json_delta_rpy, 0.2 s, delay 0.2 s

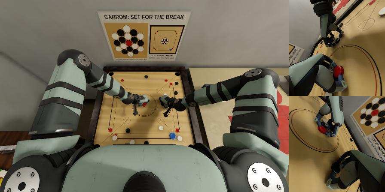R 413 -134 -3, 0 0 -100, 87 50 0, 20, tips 13 17 90, 14 62 91, 5 36 63, -8 34 55. L 413 1 -3, 0 -1 -100, -50 87 -1, 15, tips 14 -20 90, 14 -58 91, 6 -38 54, -8 -35 49. Base. Head 0 62. Camera 118 -1 686, 47 0 -88, 0 -100 0

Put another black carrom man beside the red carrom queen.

{"right": {"position": {"x": 0.1, "y": -0.4, "z": -0.8}, "grip": 0.25, "thumb": {"thumb_x": 0.4, "thumb_y": 2.2, "thumb_z": -0.8}, "index": {"index_x": 0.2, "index_y": -0.9, "index_z": 1.0}}, "left": {"position": {"x": -0.3, "y": 0.1, "z": 0.5}, "grip": 0.00}}
